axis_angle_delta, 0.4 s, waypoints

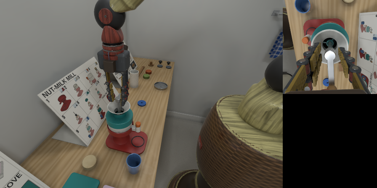R 570 42 254, -1 0 -100, 100 -6 -1, 37. Base. Camera 412 451 574, 13 -81 -57, -98 -18 3

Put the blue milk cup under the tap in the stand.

position: -1.8 3.4 3.0; rotation: 0.24 -0.08 -0.97 7.8; gripper: 5.7
